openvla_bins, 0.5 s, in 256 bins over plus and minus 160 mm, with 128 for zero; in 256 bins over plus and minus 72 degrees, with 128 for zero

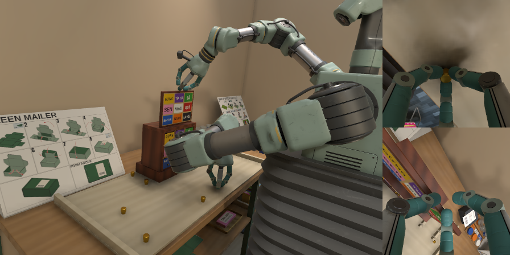R -39 -169 958, -59 60 54, 24 -51 83, 20, tips 0 -17 146, 16 9 146, -15 10 146. L 106 222 923, -9 97 25, -80 -22 56, 11, tips 0 13 146, 12 -7 146, -12 -7 146. Base. Camera 456, 9 -97 -24

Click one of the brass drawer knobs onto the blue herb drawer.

128 128 128 128 128 128 47 128 127 128 128 128 128 127 127 129 122 103 123 128 128 128 0 128 128 128 128 128 128 128 128 128 128 128 128
